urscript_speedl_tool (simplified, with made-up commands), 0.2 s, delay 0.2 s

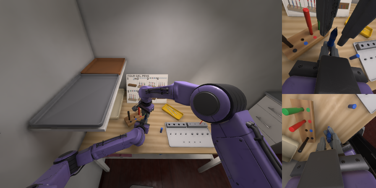R 33 551 409, 0 100 0, 74 0 -67, 24. L 32 620 409, 27 50 82, 95 0 -31, 11. Base. Camera 1492, 0 65 76, 100 0 0

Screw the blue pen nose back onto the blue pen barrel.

right: speedl(in_tool([0.001, 0.001, -0.045, 0.00, 0.00, 0.00]), a=5)
right: rq_move(196)
left: speedl(in_tool([0.000, 0.000, 0.000, 0.00, 0.00, 0.00]), a=5)
left: rq_move(254)
set_base([0.000, 0.000, 0.00])
